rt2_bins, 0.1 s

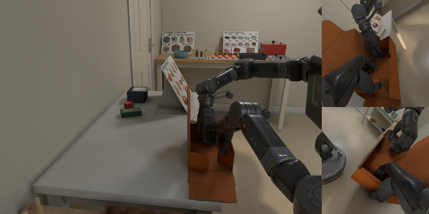R 450 -116 819, 1 -4 -100, -7 100 -5, 47, tips 15 16 124, 21 77 126, 4 78 126, -12 78 121, -27 81 110. L 422 45 874, 10 -10 -99, -48 87 -14, 35, tips 16 -22 124, 21 -72 125, 4 -73 125, -13 -73 122, -28 -75 109. Base. Camera 500 881 1330, 15 -93 -35, -99 -15 -1

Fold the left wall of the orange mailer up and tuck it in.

0 128 128 128 128 128 128 123 128 128 128 128 128 128 128 128 128 128 128 128 128 128 128 129 133 138 128 128 128 159 128 128 128 128 128 128 128 128 128 128 128 128 128 128 128 128 128 128
